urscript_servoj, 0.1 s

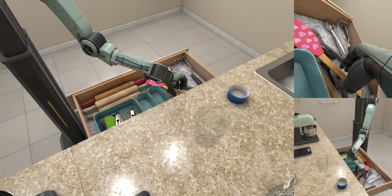R joints 52 26 58 39 -66 -98, 549 -410 51, 16 -24 -96, 87 49 2, 35, tips 19 29 149, 27 83 150, 5 84 150, -16 84 145. Torso joints 738. Camera 87 -958 835, 28 58 -77, 87 -49 -5
servoj([0.9116, 0.4480, 1.0149, 0.6842, -1.1604, -1.7017])
rq_move(177)
set_thumb([0.019, 0.029, 0.149])
set_index([0.027, 0.083, 0.150])
set_middle([0.005, 0.084, 0.150])
set_ring([-0.016, 0.084, 0.145])
set_torso([0.738])

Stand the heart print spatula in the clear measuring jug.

servoj([0.9116, 0.4493, 1.0057, 0.6869, -1.1529, -1.7083])
rq_move(176)
set_thumb([0.020, 0.029, 0.149])
set_index([0.027, 0.084, 0.149])
set_middle([0.005, 0.084, 0.149])
set_ring([-0.016, 0.085, 0.145])
